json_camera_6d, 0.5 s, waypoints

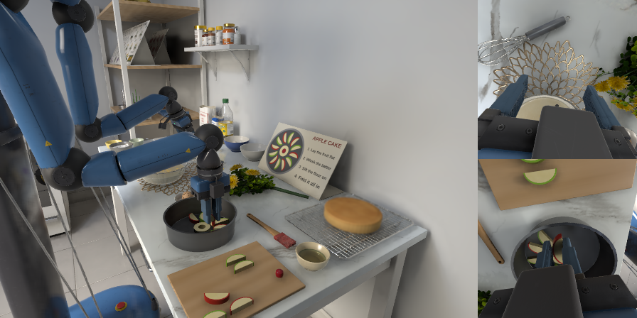R -75 160 777, 0 94 33, -84 18 -51, 19. L -218 -81 1255, 31 79 53, 61 26 -75, 94. Base. Camera 502, 0 -94 -34
{"right": {"position": [-0.075, 0.160, 0.777], "rotation": [0.542, 0.280, -0.793, -0.841, 0.183, -0.510], "gripper": 0.019}, "left": {"position": [-0.218, -0.081, 1.255], "rotation": [0.729, -0.554, 0.401, 0.611, 0.262, -0.747], "gripper": 0.094}, "base": [0.000, 0.000, 0.000]}

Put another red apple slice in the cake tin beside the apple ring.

{"right": {"position": [-0.076, 0.174, 0.785], "rotation": [0.532, 0.287, -0.797, -0.847, 0.181, -0.500], "gripper": 0.016}, "left": {"position": [-0.217, -0.081, 1.255], "rotation": [0.729, -0.554, 0.401, 0.610, 0.263, -0.747], "gripper": 0.094}, "base": [0.000, 0.000, 0.000]}
